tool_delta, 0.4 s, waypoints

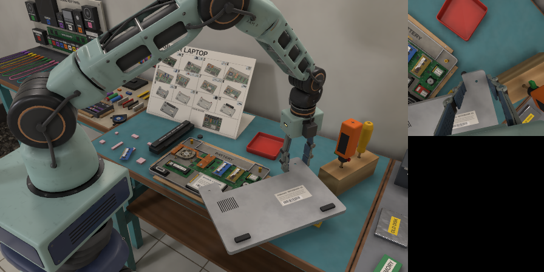R 263 622 764, 5 100 5, 94 -7 33, 58. Base. Camera 709, -1 56 83, 100 2 0

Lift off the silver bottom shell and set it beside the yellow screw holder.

R457495504499502458491 B500500500
